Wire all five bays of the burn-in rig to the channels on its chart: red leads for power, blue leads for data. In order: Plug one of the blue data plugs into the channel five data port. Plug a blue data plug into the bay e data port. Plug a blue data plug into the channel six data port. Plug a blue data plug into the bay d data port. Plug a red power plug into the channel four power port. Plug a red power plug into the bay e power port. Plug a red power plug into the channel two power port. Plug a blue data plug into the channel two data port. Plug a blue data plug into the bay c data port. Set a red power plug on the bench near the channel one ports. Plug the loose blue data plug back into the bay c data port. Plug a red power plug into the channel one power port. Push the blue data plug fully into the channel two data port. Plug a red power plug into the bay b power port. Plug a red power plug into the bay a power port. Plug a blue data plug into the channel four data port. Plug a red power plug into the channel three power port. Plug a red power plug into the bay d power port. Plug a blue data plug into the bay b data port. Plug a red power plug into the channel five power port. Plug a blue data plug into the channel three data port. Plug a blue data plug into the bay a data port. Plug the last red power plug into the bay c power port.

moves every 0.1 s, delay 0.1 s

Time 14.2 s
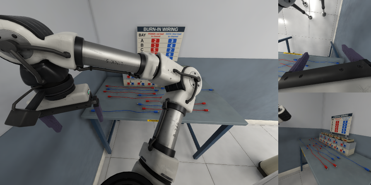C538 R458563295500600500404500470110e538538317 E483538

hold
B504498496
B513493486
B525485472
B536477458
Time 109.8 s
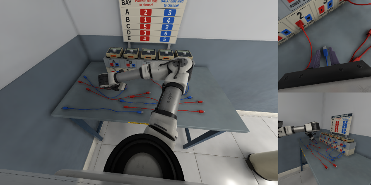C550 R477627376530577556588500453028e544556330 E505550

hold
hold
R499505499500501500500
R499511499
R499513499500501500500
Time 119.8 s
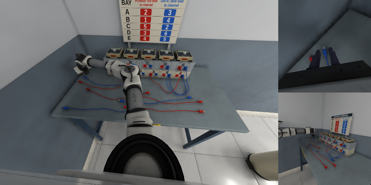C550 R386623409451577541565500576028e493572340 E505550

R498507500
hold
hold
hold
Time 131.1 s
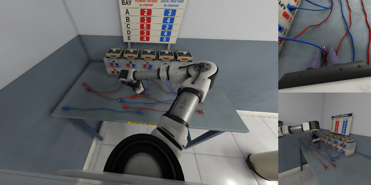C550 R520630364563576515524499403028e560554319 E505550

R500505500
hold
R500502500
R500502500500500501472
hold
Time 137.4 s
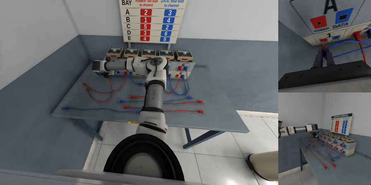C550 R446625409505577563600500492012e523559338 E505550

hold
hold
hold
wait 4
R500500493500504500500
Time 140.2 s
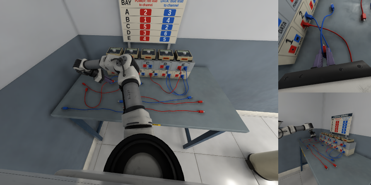C550 R449626389563576518528500404012e489557338 E505550

R495506492499519502500e485509498
R495507493499517502500e485506497
R494507494499513502500e487506498
R494507494499510502500
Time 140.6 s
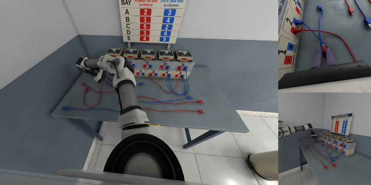C550 R450628388565576502503500400012e483559337 E505550

R494508494499507502500
R494507495499505502500
R493505495498503502516
hold
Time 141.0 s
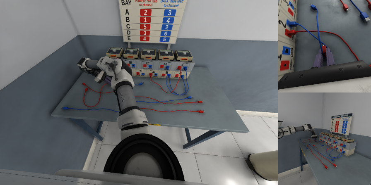C550 R450631387565576496493501400012e481562337 E505550

R494502496
hold
hold
hold
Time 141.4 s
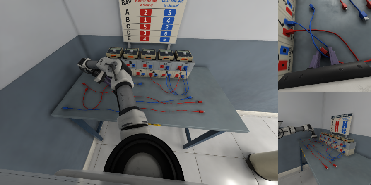C550 R450632387565576495492500400027e481563337 E505550

R497500499
R495495500500501501500
R491488500
R487479500
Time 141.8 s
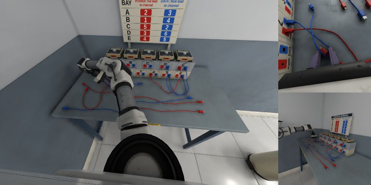C550 R449631387564576494492500400028e480563337 E505550

R485474500
R486476499
R491481501
R497489501
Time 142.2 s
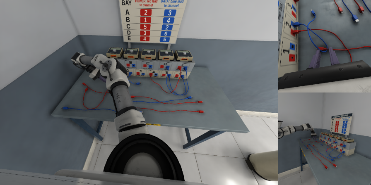C550 R443622387564577494492500400028e475560335 E505550

hold
hold
hold
R509496500500499500500
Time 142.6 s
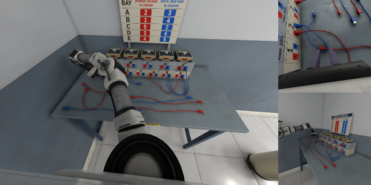C550 R443619387564577494491500400028e474559334 E505550

R519492501500498500500
R530487502500497500500
R537485501500497500500
R545487501500496500500
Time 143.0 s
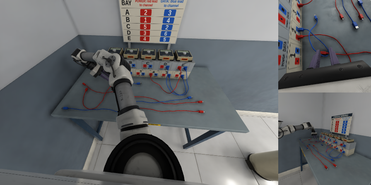C550 R449616387564577496494500400028e482554336 E505550

R550492502499496500500
R552497503499496500500
R552502502500496500500
R552506502500495499500
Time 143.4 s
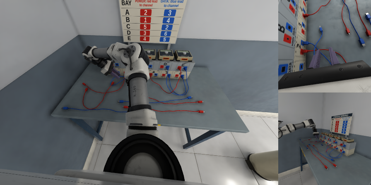C550 R469612388564577499500499400028e502545336 E505550

R551510502500495499500
R549516502500496500500
R546521502499496500500
R537523501499497500500
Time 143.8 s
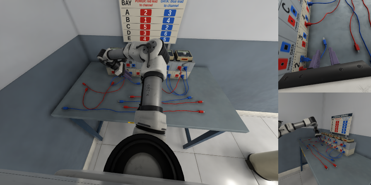C550 R491617389564577504507500400028e520541333 E505550

R526522501500497500500
R514517501
R506512500
R502507500
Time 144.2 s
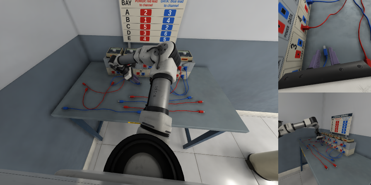C550 R503625389564577506511499401028e528543332 E505550

hold
hold
hold
R499505500
R499511499500501500500
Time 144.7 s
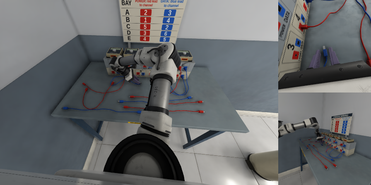C550 R503627389564577506511499401028e528544333 E505550

R500513499
R500511500
R500508500
R500505500
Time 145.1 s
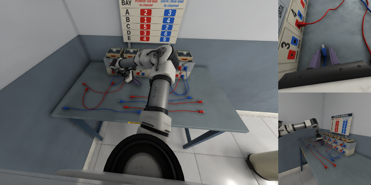C550 R503632389564577506510499400028e528547334 E505550

hold
R500502500500500500472
hold
hold
hold
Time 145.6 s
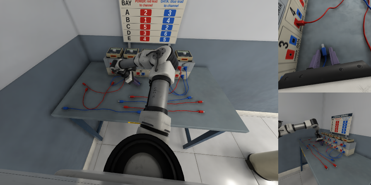C550 R503633389564576506510499400028e527547334 E505550

hold
hold
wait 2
R502492498499499500500
R505482496499498500500e510492494
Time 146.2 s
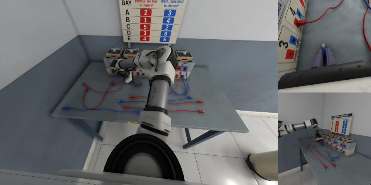C550 R503633389564576506510499400012e527547334 E505550

R515474491497495499500e522489489
R526474487494491499500e530484483
R536477484493488499500e539485478
R542481482492487498500e543489475
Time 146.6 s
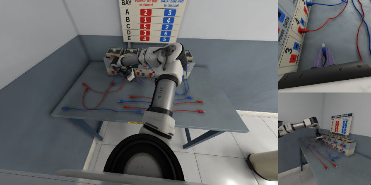C550 R509624385564576507517495402012e535542329 E505550

R545483481491486497500e544494473
R545483482491485497500e542495470
R545484481491485496500e542498467
R545483481492486496500e539497465
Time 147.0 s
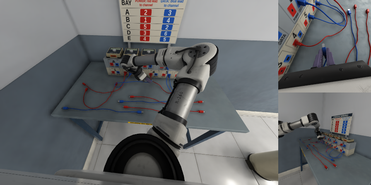C550 R527616378564576512537482409012e554539318 E505550

R545484481492486495500e538499463
R545483482492486495500e535499460
R545484482492485495500e533503458
R544484482493486494500e530502456
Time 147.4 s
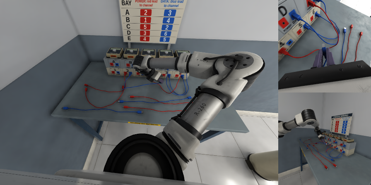C550 R545609370566573517554470421012e570538302 E505550

R538486484494488494500e524503462
R530489488496490495500e520508468
R519493492497493497500e514508478
R510497496498496498500
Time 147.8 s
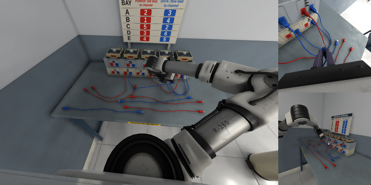C550 R561603363567570523564459435012e581540286 E505550

R504498499499498499500
hold
hold
R500500500
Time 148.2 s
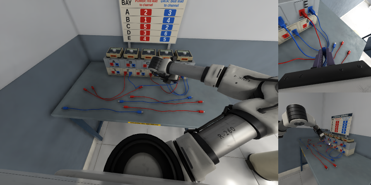C550 R564602362567570524566457439012e582541282 E505550

hold
hold
hold
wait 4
R492500503498498498500
